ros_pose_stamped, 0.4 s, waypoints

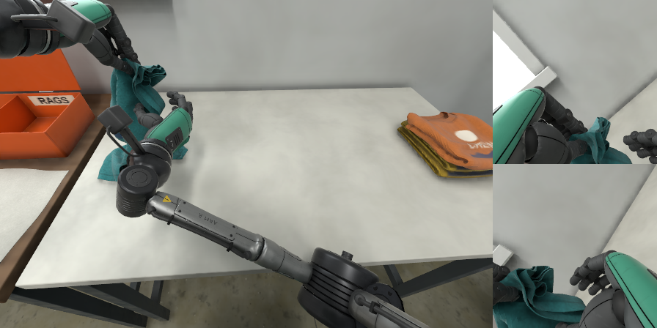R 576 152 179, 84 54 -3, 54 -84 -2, 52, tips 15 14 125, 21 80 126, 4 81 126, -13 81 121, -28 83 109. L 579 179 261, 48 -12 -87, -84 21 -50, 0, tips 15 -38 125, 24 -51 126, 3 -52 125, -12 -47 122, -28 -49 109. Base. Head -4 36. Camera 176 -6 422, 67 -6 -74, -7 -100 1
right_pose: {position: {x: 0.5764, y: 0.1522, z: 0.1785}, orientation: {x: -0.691, y: -0.195, z: -0.666, w: 0.202}}
right_gripper: {position: 0.0519}
right_thumb: {thumb_x: 0.0150, thumb_y: 0.0138, thumb_z: 0.1248}
right_index: {index_x: 0.0211, index_y: 0.0803, index_z: 0.1255}
right_middle: {middle_x: 0.0041, middle_y: 0.0812, middle_z: 0.1257}
right_ring: {ring_x: -0.0128, ring_y: 0.0813, ring_z: 0.1213}
right_little: {little_x: -0.0275, little_y: 0.0835, little_z: 0.1095}
left_pose: {position: {x: 0.5785, y: 0.1787, z: 0.2605}, orientation: {x: -0.596, y: 0.761, z: -0.204, w: 0.156}}
left_gripper: {position: 0.0000}
left_thumb: {thumb_x: 0.0150, thumb_y: -0.0380, thumb_z: 0.1249}
left_index: {index_x: 0.0239, index_y: -0.0511, index_z: 0.1260}
left_middle: {middle_x: 0.0034, middle_y: -0.0517, middle_z: 0.1253}
left_ring: {ring_x: -0.0121, ring_y: -0.0467, ring_z: 0.1221}
left_little: {little_x: -0.0276, little_y: -0.0488, little_z: 0.1092}
base: {forward: 0.0000, left: 0.0000, turn_left: 0.000}
head: {pan: -0.068, tilt: 0.630}

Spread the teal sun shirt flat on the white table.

right_pose: {position: {x: 0.5764, y: 0.1521, z: 0.1785}, orientation: {x: -0.691, y: -0.195, z: -0.666, w: 0.202}}
right_gripper: {position: 0.0367}
right_thumb: {thumb_x: 0.0150, thumb_y: 0.0214, thumb_z: 0.1248}
right_index: {index_x: 0.0211, index_y: 0.0723, index_z: 0.1255}
right_middle: {middle_x: 0.0041, middle_y: 0.0717, middle_z: 0.1257}
right_ring: {ring_x: -0.0128, ring_y: 0.0734, ring_z: 0.1213}
right_little: {little_x: -0.0276, little_y: 0.0781, little_z: 0.1094}
left_pose: {position: {x: 0.5784, y: 0.1786, z: 0.2606}, orientation: {x: -0.596, y: 0.761, z: -0.204, w: 0.156}}
left_thumb: {thumb_x: 0.0178, thumb_y: -0.0608, thumb_z: 0.1155}
left_index: {index_x: 0.0202, index_y: -0.0381, index_z: 0.1207}
left_middle: {middle_x: 0.0042, middle_y: -0.0454, middle_z: 0.1222}
left_ring: {ring_x: -0.0120, ring_y: -0.0466, ring_z: 0.1221}
left_little: {little_x: -0.0275, little_y: -0.0488, little_z: 0.1093}
base: {forward: 0.0000, left: 0.0002, turn_left: 0.000}
